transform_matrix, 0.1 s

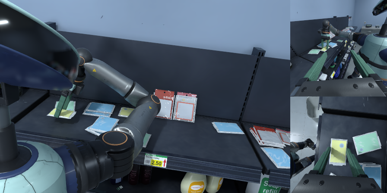R 429 -236 1158, 27 25 -93, 70 -71 1, 52. L 385 98 1317, -31 -92 -24, -95 31 3, 80. Camera -358 43 1588, 69 -60 -40, -62 -78 10
right matrix: 0.658 0.705 0.266 0.429 0.660 -0.710 0.246 -0.236 0.362 0.014 -0.932 1.158; gripper: 0.052
left matrix: -0.043 -0.951 -0.307 0.385 -0.238 0.308 -0.921 0.098 0.970 0.033 -0.239 1.317; gripper: 0.080

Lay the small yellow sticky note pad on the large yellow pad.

right matrix: 0.702 0.653 0.282 0.423 0.613 -0.757 0.227 -0.266 0.362 0.014 -0.932 1.161; gripper: 0.040
left matrix: -0.043 -0.951 -0.306 0.385 -0.238 0.308 -0.921 0.098 0.970 0.033 -0.240 1.317
